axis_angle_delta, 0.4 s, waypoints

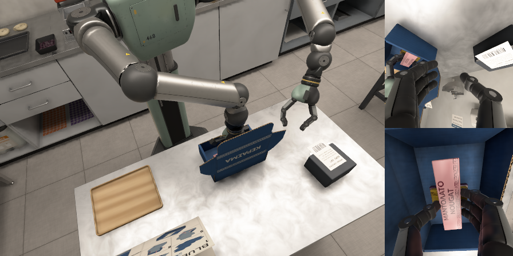R 530 34 57, 0 -1 -100, -99 15 0, 36, tips 0 -24 144, 23 29 146, 0 30 146, -23 30 146. L 611 252 156, 30 -54 -78, 85 53 -3, 44, tips 0 32 145, 23 -30 147, 0 -30 147, -23 -30 146. Base. Camera 896 -281 867, -56 24 -80, 52 85 -11

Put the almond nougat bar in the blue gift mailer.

right position: 0.0 -0.1 -0.4; rotation: 0.02 -0.99 -0.10 0.2; gripper: 2.3; thumb: 0.0 -0.1 0.0; index: 0.0 0.1 0.0; middle: 0.0 0.1 0.0; ring: 0.0 0.1 0.0
left position: -0.1 0.1 0.0; gripper: 4.4; thumb: 0.0 0.0 0.0; index: 0.0 0.1 0.0; middle: 0.0 0.1 0.0; ring: 0.0 -0.1 0.0
base: 0.0 0.0 0.0
